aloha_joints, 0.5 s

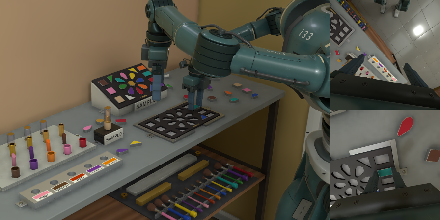R joints 21 76 -42 96 -106 71 54, 371 -462 864, 0 1 -100, -61 -79 -1, 37. L joints 102 14 -92 82 -78 92 -112, 481 17 1125, 0 0 -100, 0 100 0, 110. Torso joints 478. Base. Camera 400 1348 1672, 4 -91 -42, -100 -6 3
[1.783, 0.250, -1.611, 1.431, -1.369, 1.612, -1.959, 1.00, 0.359, 1.322, -0.740, 1.681, -1.852, 1.235, 0.942, 0.33, 0.478, 0.000, 0.000, 0.000]

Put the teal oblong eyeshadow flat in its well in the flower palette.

[1.783, 0.250, -1.611, 1.431, -1.369, 1.611, -1.959, 1.00, 0.357, 1.319, -0.742, 1.678, -1.854, 1.231, 0.941, 0.47, 0.478, 0.000, 0.000, 0.000]
